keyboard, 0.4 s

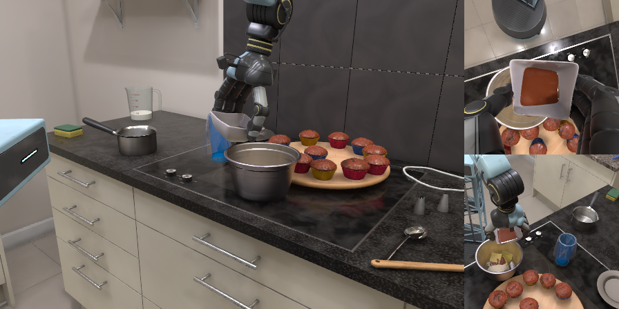R 19 227 909, -24 97 -5, -49 -7 87, 92, tips 0 -62 176, 30 54 178, 0 54 178, -30 51 178. Camera 406, 0 32 95, 100 -1 0

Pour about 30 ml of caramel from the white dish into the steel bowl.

> d3 r4 i3 j10 x15
